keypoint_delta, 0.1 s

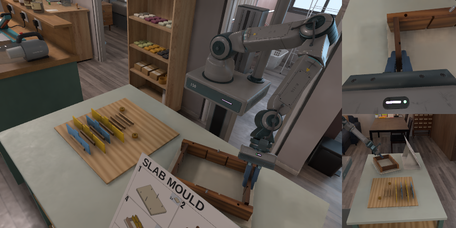R 314 586 439, -22 80 -55, -93 0 37, 11. Base. Camera 1454, 5 59 81, 100 -9 0

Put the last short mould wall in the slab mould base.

R500505500490500504511500495 B500500500
